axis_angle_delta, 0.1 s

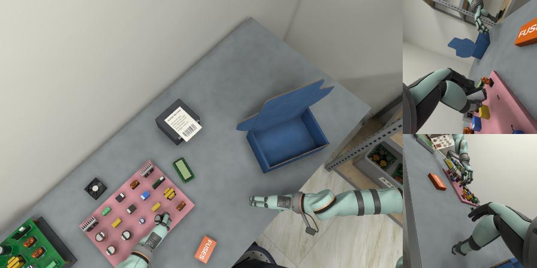R 352 -162 58, 22 26 -94, 60 72 34, 67, tips 12 -1 105, 18 79 105, 4 79 105. L 469 147 79, 49 -26 -83, -23 88 -41, 24, tips 13 -20 105, 18 -56 106, 4 -57 105. Base. Camera 346 69 1096, 29 -16 -94, -50 -86 0

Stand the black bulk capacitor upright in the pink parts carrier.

right position: 0.0 0.0 0.0; gripper: 6.7; thumb: 0.0 0.1 0.0; middle: 0.0 -0.1 0.0
left position: -0.1 -0.2 -0.4; rotation: 0.33 -0.66 -0.67 9.7; gripper: 0.9; thumb: 0.1 -1.2 -0.3; index: 0.0 0.9 -0.3; middle: 0.0 0.2 -0.1
base: 0.0 0.0 0.0
